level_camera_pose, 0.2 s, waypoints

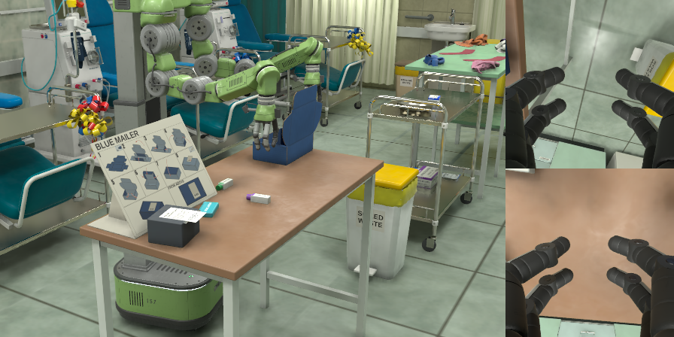R 47 658 2207, 0 100 -1, 38 0 92, 37, tips 19 -26 146, 18 26 146, -18 26 146, -18 -26 147. L 265 655 2789, 3 99 -13, 34 11 93, 49, tips 18 33 146, 18 -33 146, -18 -33 147, -18 33 146. Base. Camera 794, 0 32 95, 100 0 0
R512664802500600499538500592037t500500500i500500500m500500500r500500500 L566664947503599487534511593049t500500500i500500500m500500500r500500500 B500500500

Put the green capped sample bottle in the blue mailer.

R512665801500600500538500592037t500501500r500501500 L567664947503599488534511593049i500500499
